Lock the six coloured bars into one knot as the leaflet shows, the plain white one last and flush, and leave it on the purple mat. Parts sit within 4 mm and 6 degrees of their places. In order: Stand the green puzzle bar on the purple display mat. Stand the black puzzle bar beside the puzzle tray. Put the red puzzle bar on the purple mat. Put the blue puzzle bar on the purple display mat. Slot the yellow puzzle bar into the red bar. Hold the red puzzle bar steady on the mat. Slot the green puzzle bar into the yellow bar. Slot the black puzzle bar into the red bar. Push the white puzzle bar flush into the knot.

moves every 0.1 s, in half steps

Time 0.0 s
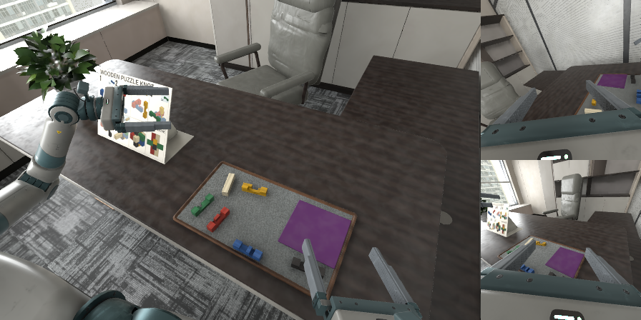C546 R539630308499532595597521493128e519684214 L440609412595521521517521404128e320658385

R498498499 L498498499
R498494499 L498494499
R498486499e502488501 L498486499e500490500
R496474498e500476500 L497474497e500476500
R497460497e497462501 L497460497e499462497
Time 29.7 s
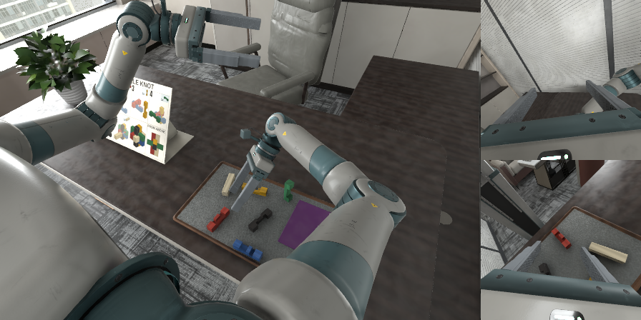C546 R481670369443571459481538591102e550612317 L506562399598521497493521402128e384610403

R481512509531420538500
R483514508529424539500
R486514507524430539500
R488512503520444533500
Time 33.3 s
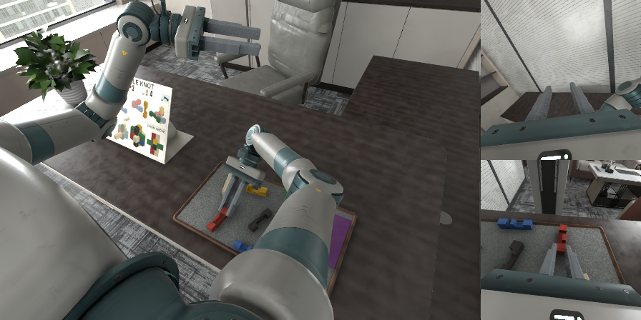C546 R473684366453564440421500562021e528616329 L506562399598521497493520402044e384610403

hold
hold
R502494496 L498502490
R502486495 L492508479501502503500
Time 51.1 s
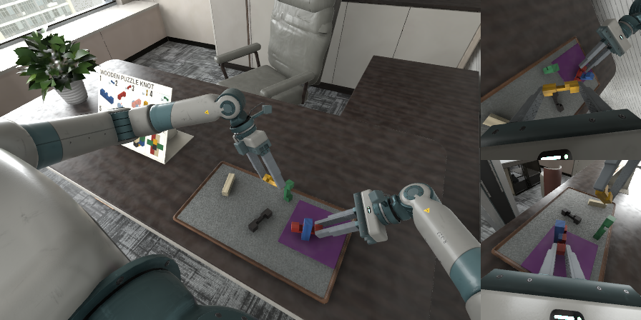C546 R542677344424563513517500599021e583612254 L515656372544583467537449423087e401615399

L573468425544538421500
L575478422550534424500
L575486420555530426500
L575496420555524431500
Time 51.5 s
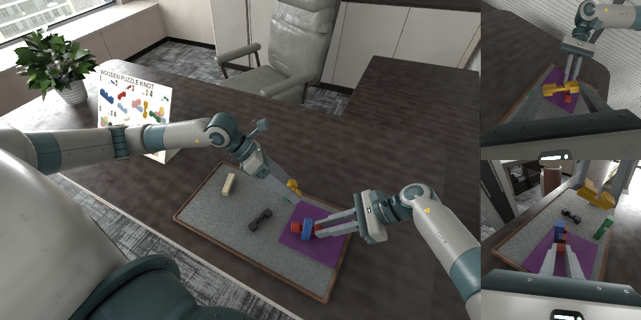C546 R542677344424563513517500599021e582612254 L529652359572565476498467406087e398626391

L576510418550518441500
L571528424542512455500
L557546436528506471500
L538558455516502483500
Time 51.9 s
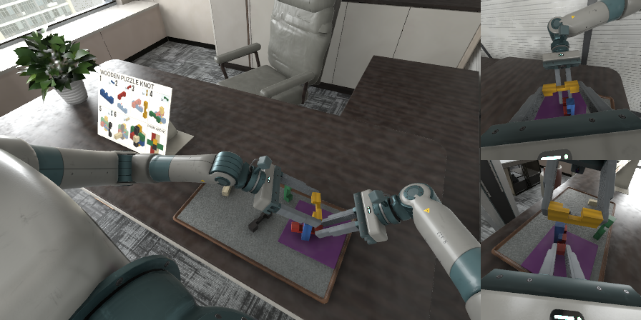C546 R542677344424563513517500599021e582612254 L541656346587547484483497401087e402640378

L515562476e503532460
L500556491e492518479
L492540499e491508491
L493524501e493504497
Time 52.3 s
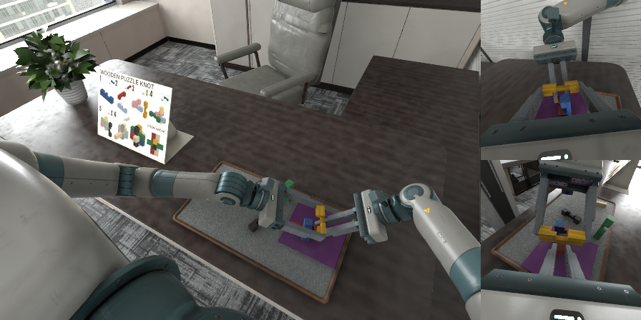C546 R542677344424563513517500599021e582612254 L543665343588544485483500401087e401644372

L494510499e498500499
hold
hold
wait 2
L494500499
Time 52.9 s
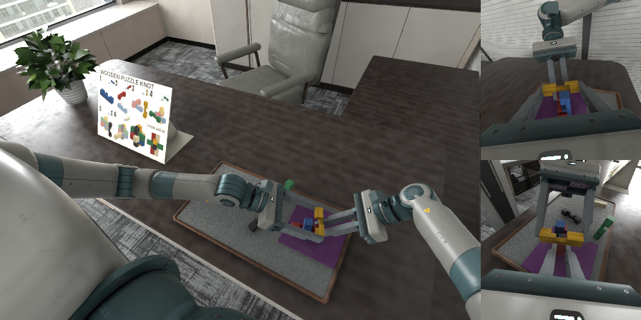C546 R542677344424563513517500599021e582612254 L543667343588544485483500401087e401645372

L491502500
L488504503
L488506503
L488506503
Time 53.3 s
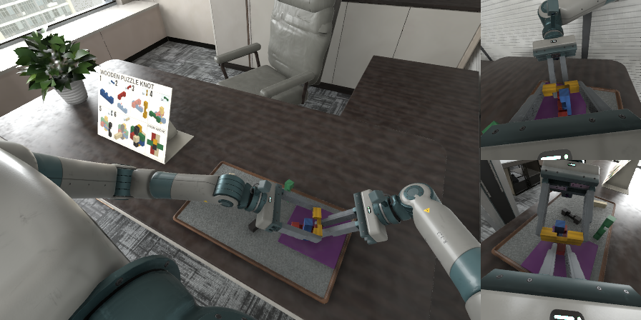C546 R542677344424563513517500599021e582612254 L541668344588544485483500401087e399645372

L488506501
L488506503499500497500
L488506503
L487508505
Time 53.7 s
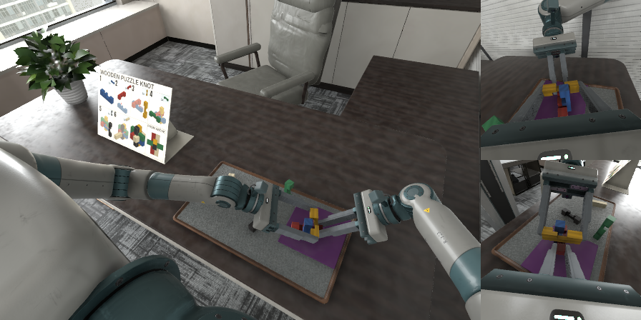C546 R542677344424563513517500599021e582612254 L540669344589544485483500401087e397645372

L489508504500498500500
L492510503
L496510500
L498510499
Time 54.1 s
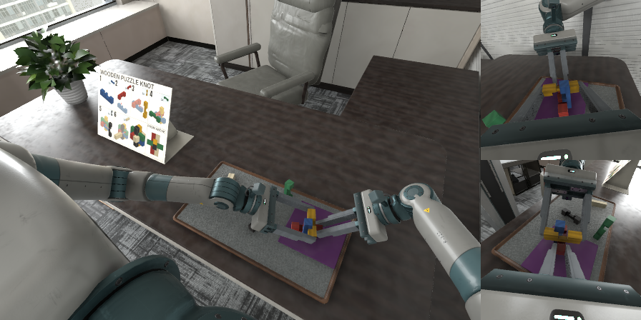C546 R542677344424563513517500599021e582612254 L539671345589544486484500401087e395646371

L498512499
L497512501
L497512501
L497512501
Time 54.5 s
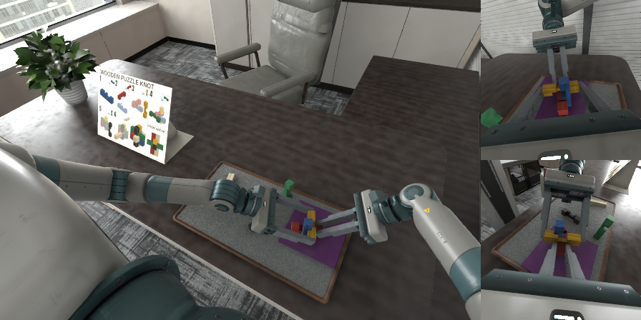C546 R542677344424563513517500599021e582612254 L539674345589544486484500401087e395646370

L498510499
L497512501
L497514501
hold
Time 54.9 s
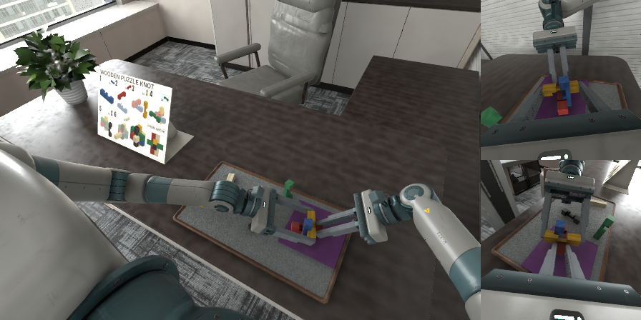C546 R542678344424563513517500599021e582612254 L539674345590542485484500401087e395647370

R498498499500500500500 L498498499500500500500
L498498499501500503500
hold
hold
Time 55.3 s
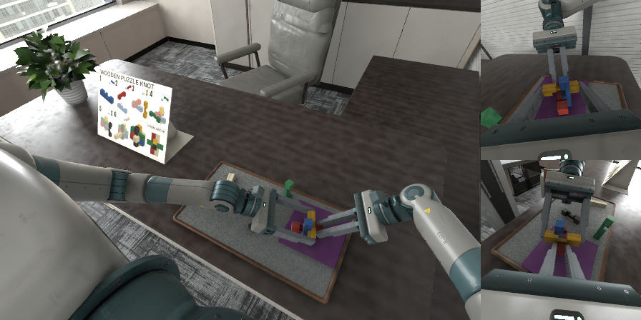C546 R542678344423563513517500599021e582612254 L539674345589543485484500401087e395646370

hold
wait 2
L496504500501500503500
L496508500500500504500
L496512500
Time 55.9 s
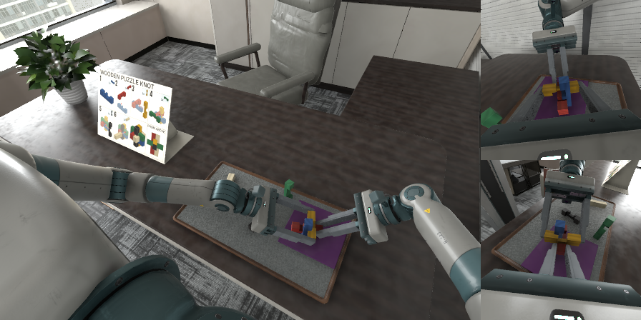C546 R542678344423563513517500599021e582612254 L539674345589543485483500401087e395646371

L496514500
hold
L496514500502498505500
hold
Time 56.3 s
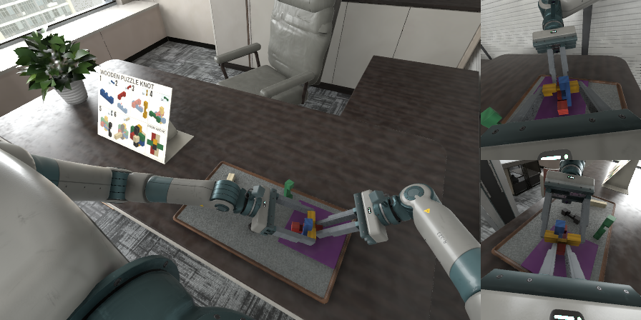C546 R542678344423563513517500599021e582612254 L539674345589543485483500401087e395646370

L498498499500500500500
L497500501499500502500
hold
L498500499
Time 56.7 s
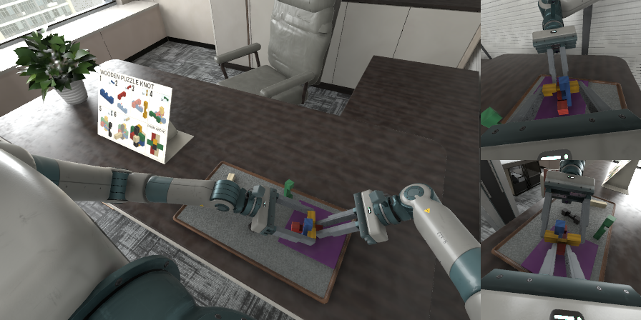C546 R542678344423563513517500599021e582612254 L539674345589543485483499401087e395646370

hold
hold
L496500500501500503500
L496502500502500505500
L497502501501498507500
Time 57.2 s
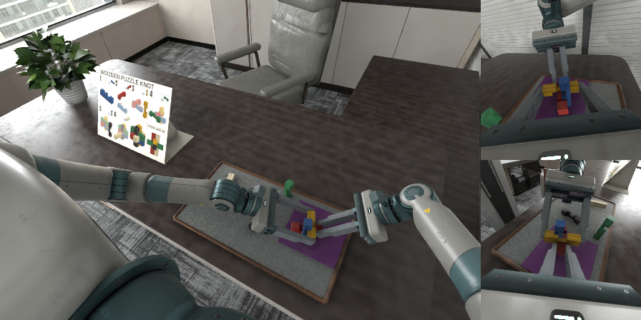C546 R542678344423563513517500599021e582612254 L539674345588544485483500401087e395646371

L497504501501498507500
L497506501
L497510501
L497512501
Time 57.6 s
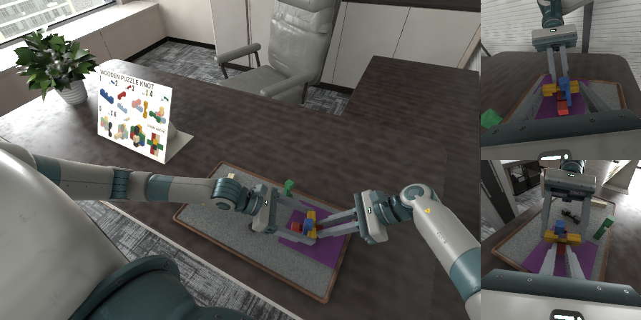C546 R542678344423563513517500599021e582612254 L539674345588546485484499401087e396646371

L496514500
L496516500
hold
L498498499500500500500
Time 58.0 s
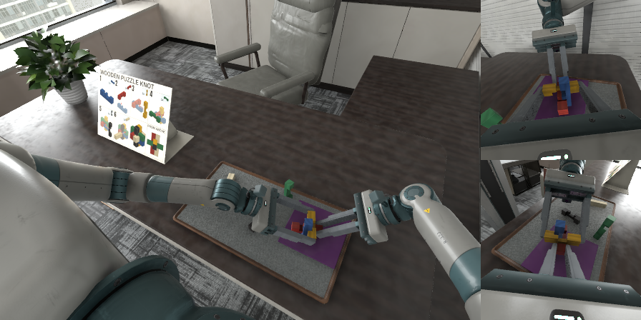C546 R542678344423563513517500599021e582612254 L539674345588545485484500401087e396646370

L498498499501500503500
hold
hold
hold
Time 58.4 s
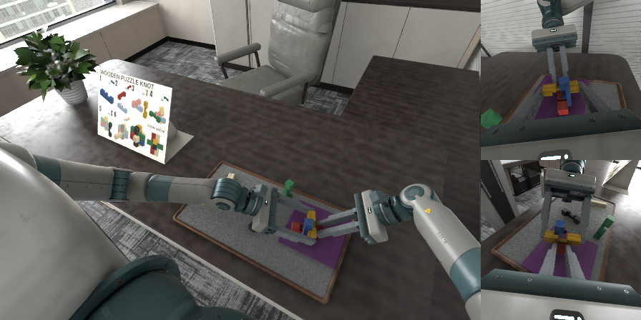C546 R542678344423563513517500599021e582612254 L539674345588546485484500401087e396646371

hold
R498498499500500500510
R498500499500500500507 L497500501501500503500
hold
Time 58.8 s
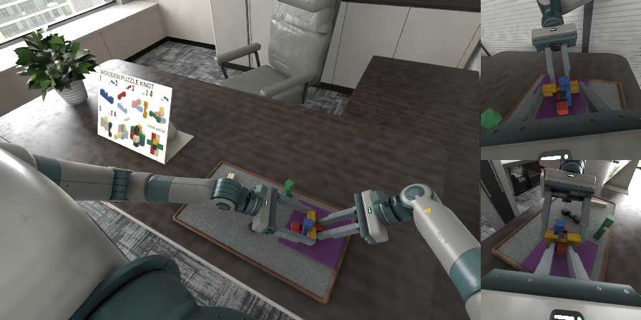C546 R542678344423563513516500599028e582612254 L539674345587547485484500401087e396646371

L498498499499500502500
L496498498
R498496499
R503494499
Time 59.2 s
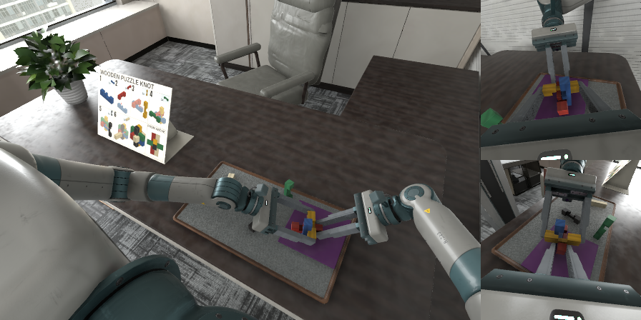C546 R542678344423563513516500599028e582612254 L539674345587547485484499401087e397646371

hold
R503496499
hold
hold
hold
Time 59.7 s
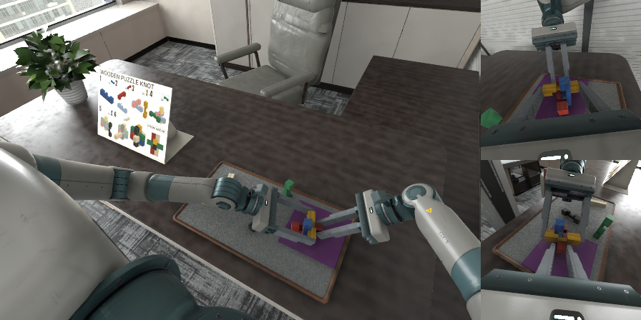C546 R543677344423563513517500599028e582611254 L539674345587547485484499401087e397646371

R498498499500500500472
hold
hold
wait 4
L498500499501500498500
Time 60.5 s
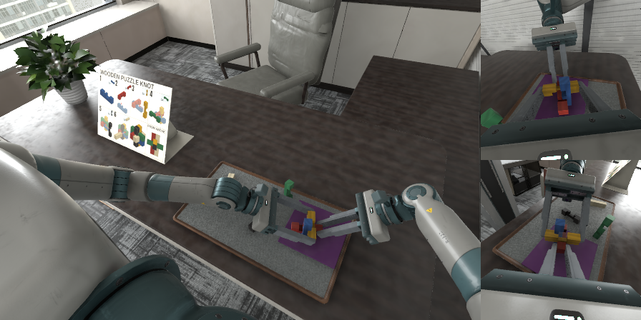C546 R543677344423563513517500599021e582611254 L539674345587547485484499401087e397646371

L498502499499500497500
L498504499500500496500
L498504499498500495500
L496504498500500496500
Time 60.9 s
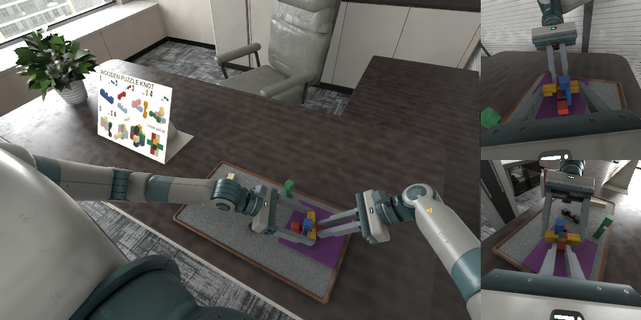C546 R543677344423563513517500599021e582611254 L539675345588545485484499401087e396646370

L498504499500500496500
hold
hold
L497500501500500500500
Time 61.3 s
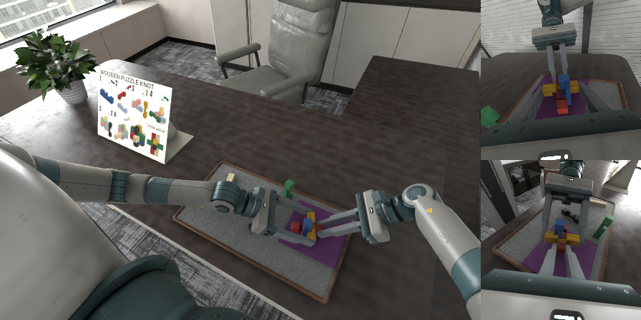C546 R543677344423563513517500599021e582611254 L539675345589543485483499401087e395647370

hold
hold
L497500501500500500515
hold
L498500499
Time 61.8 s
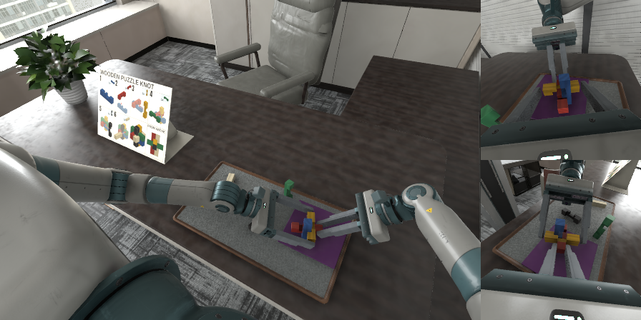C546 R543677344423563513516500599021e582611254 L539676345589543485483499401102e395647370

hold
L496496498
L492490499
L487482501
L477466503
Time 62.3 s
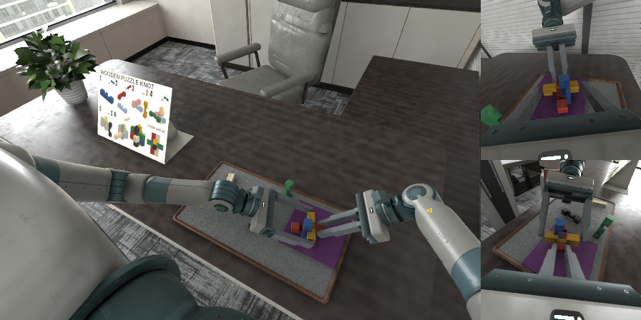C546 R543677344423563513517500599021e582611254 L537674345589543485483499401102e394647370

L467452505
L460434511502502501500
L458426521504506506500
L463428543511516516500e500426588
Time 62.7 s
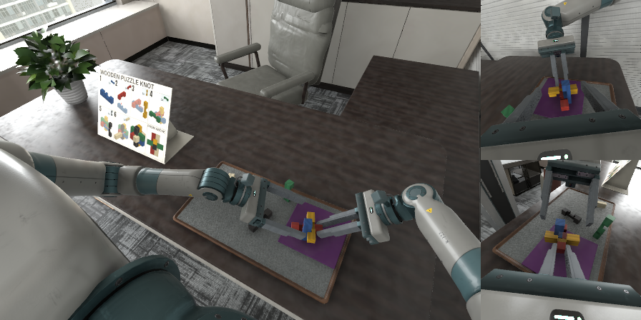C546 R543677344423563513517500599021e582611254 L531663347588545484482500402102e390644374

L468442567515528524500e518388616
L475466585520540533500e535374617
L478484598522548538500e550382595
L479494605521554540500e567388576
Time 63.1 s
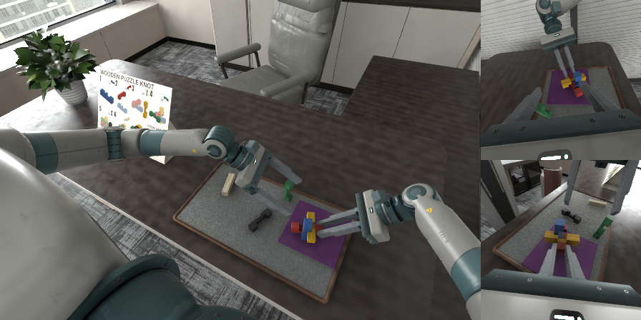C546 R543677344423563513516500599021e582611254 L527658362571564472459506409102e394625393

L481494612521560542500e584386562
L480494607518558539500
L484494585513550530500
L486496555508534521500
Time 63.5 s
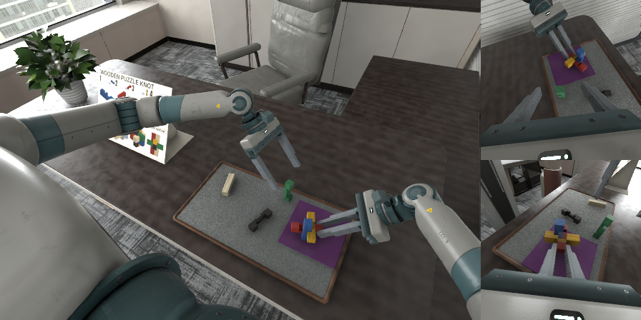C546 R543677344423563513516500599021e582611254 L524658380544580459431502428102e407607402

L490498526504518511500
hold
hold
hold
hold
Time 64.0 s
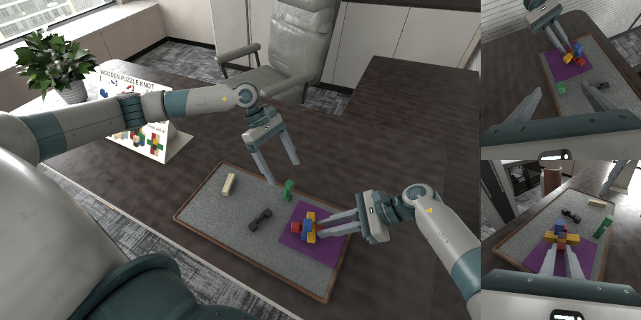C546 R543677344423563513517500599021e582611254 L523658382540582458427500432102e411604402

L501502498500500500460
L502508496500500500460
L503520493500500500460
L506528492500502500475
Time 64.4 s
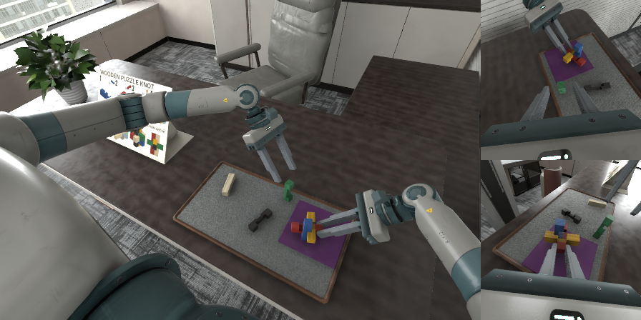C546 R543677344423563513517500599021e582611254 L524659382539582458427500432060e412605402

L508532488
L509534489
L507532490
L504530491
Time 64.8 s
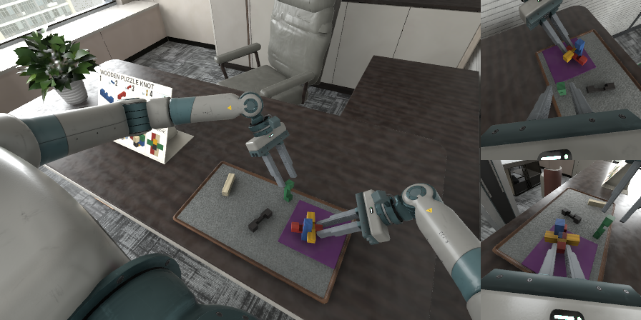C546 R543677344423563513517500599021e582611254 L526666380539582457426500432044e414608400

L501520494
L500514496
L501506498
L499502497
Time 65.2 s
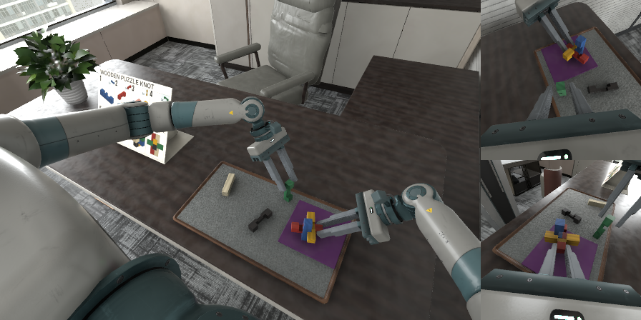C546 R543677344423563513517500599021e582611254 L526669379539582458426500432044e415609399

hold
hold
hold
L498498499500500500460
L498498499500500500460
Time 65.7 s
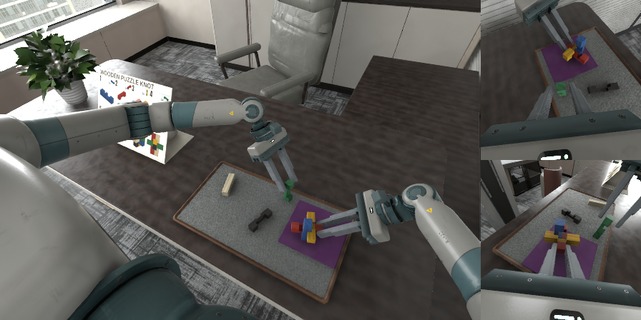C546 R543677344423563513517500599021e582611254 L526669379539582458426500432035e415609398

L498498499500500500465
hold
L498496499
L498490499
L497482497502504501500
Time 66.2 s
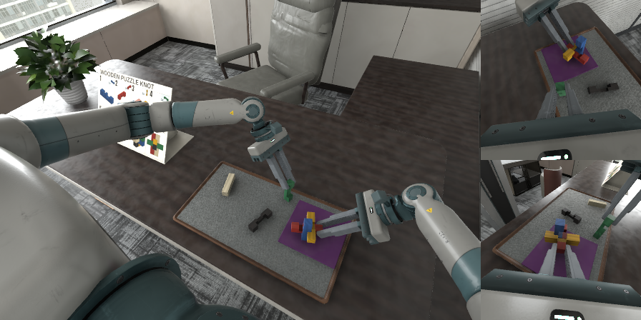C546 R543677344423563513517500599021e582611254 L526668379539582458426500432021e415609399

L500474489504514502500
L503470479505530502500
L507476464505552502500
L510484449505572504500
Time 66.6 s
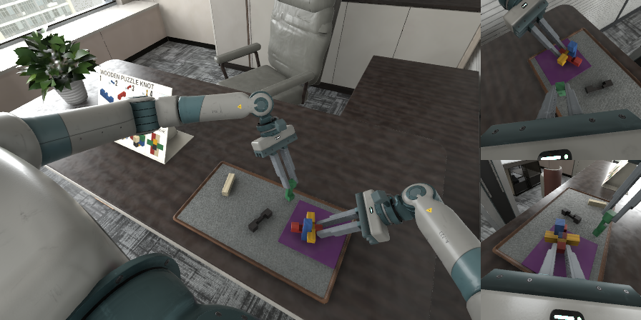C546 R543677344423563513517500599021e582611254 L528664375528583453414501449021e421605398

L514490439503588503500
L514496434499592502500
L513500431496584500500
L509506432494568499500
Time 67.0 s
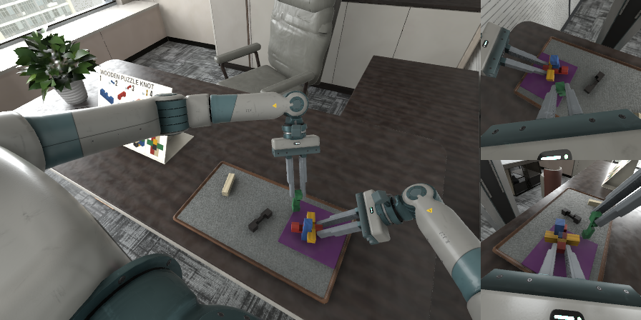C546 R543677344423563513517500599021e582611254 L531664364500583444400499500021e445599389

L505510434496546500500
L501512444496526498500
L499512458498512499500
L496510474
